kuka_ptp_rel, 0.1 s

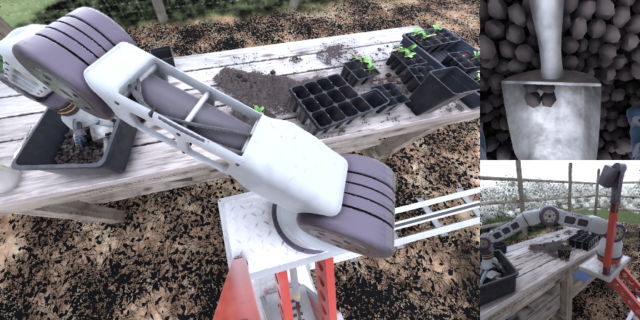R joints -53 68 48 -1 62 -50, 679 615 937, 3 1 -100, -24 97 0, 126, tips 18 -84 141, 18 93 137, -18 80 144, -18 -91 138. Torso joints 521. Base. Camera 207 176 1470, 42 -10 -90, -22 -97 0

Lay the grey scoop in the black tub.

PTP_REL {A1 0.02, A2 -0.19, A3 0.01, A4 0.00, A5 0.17, A6 -0.02}
SET_thumb({thumb_x 0.1, thumb_y 1.7, thumb_z 0.7})
SET_index({index_x 0.0, index_y -2.9, index_z 1.6})
SET_middle({middle_x 0.0, middle_y -2.3, middle_z 0.4})
SET_ring({ring_x 0.0, ring_y 3.3, ring_z 1.9})
